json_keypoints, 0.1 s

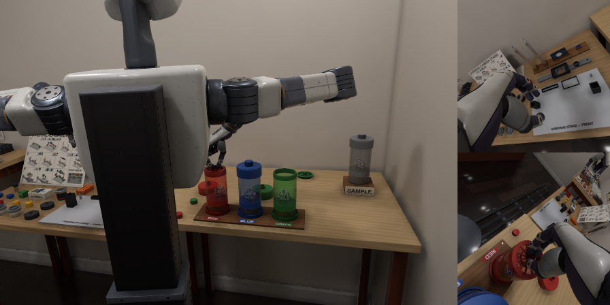R 359 -140 1011, 0 0 -100, 0 100 0, 6, tips 15 37 124, 23 58 125, 6 60 125, -10 43 56, -22 42 51. L 467 390 1093, 1 0 -100, -100 0 -1, 32, tips 15 -24 124, 24 -70 125, 6 -70 125, -10 -40 66, -22 -39 60. Base. Camera -709 -190 1391, 95 0 -30, -2 -100 -5
{"right": {"points": [359.3, -140.4, 1130.6, 359.4, -153.5, 1010.6, 359.3, -127.1, 1010.6], "thumb": [15.3, 37.3, 124.0], "index": [23.1, 57.6, 124.7], "middle": [5.7, 59.6, 124.8], "ring": [-10.2, 43.3, 55.7], "little": [-22.1, 42.2, 51.1]}, "left": {"points": [465.5, 389.6, 1213.1, 441.1, 389.8, 1092.8, 492.7, 389.7, 1093.4], "thumb": [14.8, -23.5, 124.0], "index": [23.7, -70.0, 125.4], "middle": [6.2, -70.2, 125.3], "ring": [-10.3, -40.0, 65.8], "little": [-21.8, -38.7, 59.8]}, "base": [0.0, 0.0, 0.000]}

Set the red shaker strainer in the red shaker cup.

{"right": {"points": [359.3, -140.1, 1129.5, 359.5, -150.0, 1009.5, 359.5, -130.0, 1009.5], "thumb": [15.4, 52.3, 119.0], "index": [21.7, 50.6, 122.0], "middle": [5.5, 51.9, 121.9], "ring": [-10.3, 43.6, 55.5], "little": [-21.7, 42.3, 51.2]}, "left": {"points": [465.4, 389.8, 1213.1, 441.1, 390.0, 1092.8, 492.5, 389.9, 1093.4], "thumb": [15.0, -23.9, 124.0], "index": [23.7, -70.4, 125.0], "middle": [6.1, -70.9, 125.3], "ring": [-10.4, -39.9, 65.7], "little": [-21.5, -38.7, 59.9]}}
